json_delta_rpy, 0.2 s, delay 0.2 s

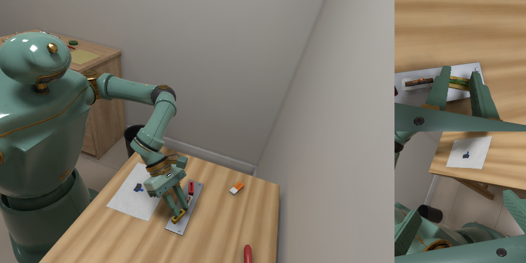R 310 -275 266, 43 65 -63, 51 -75 -42, 110. L 685 -71 51, 62 -24 -75, -35 -94 1, 26. Camera 791 -443 626, -19 78 -60, 94 32 12

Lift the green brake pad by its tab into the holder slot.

{"left": {"position": {"x": 0.4, "y": 0.0, "z": 0.7}, "grip": 0.00}}
